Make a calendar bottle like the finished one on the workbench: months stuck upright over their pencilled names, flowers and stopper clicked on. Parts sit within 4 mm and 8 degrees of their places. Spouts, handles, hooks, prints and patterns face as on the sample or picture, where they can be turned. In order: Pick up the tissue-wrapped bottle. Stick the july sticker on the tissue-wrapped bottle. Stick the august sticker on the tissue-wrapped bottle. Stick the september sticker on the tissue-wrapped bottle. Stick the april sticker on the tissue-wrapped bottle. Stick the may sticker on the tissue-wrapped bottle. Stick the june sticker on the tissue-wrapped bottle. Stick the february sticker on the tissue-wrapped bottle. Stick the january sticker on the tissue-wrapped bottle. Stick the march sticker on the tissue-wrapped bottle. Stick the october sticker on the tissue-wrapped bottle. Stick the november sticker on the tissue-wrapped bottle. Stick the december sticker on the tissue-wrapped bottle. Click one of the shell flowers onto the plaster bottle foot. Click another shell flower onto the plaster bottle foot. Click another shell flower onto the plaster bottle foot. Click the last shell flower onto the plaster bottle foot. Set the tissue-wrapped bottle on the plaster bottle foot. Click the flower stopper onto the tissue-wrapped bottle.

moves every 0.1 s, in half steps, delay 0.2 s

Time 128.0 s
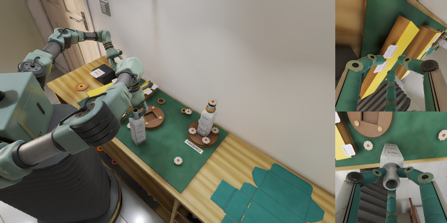C549 R471664391500600500522500403023t500481646i516511646m483511646e458595322 L426704523542570442591464522030t500523647i520488647m480489647e359640504

Rt502518491m526486484
Rt502518491
R497494498500498500500t502518490i476486484
R500494493502498501500t502518490 L501498496502500501500
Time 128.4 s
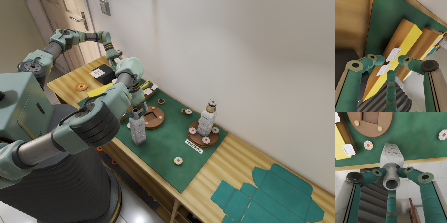C549 R471664391500600500522500403023t500481646i516511646m483511646e458595322 L425704523542570442591464522030t500523647i520488647m480489647e359640504

R512494475512500508500t502518490 L506504487
R528496451522500514500t502518491 L514510478
R541500429532500521500t502518491 L516516472502500501500
R547506419538500523500t502518491 L516518472
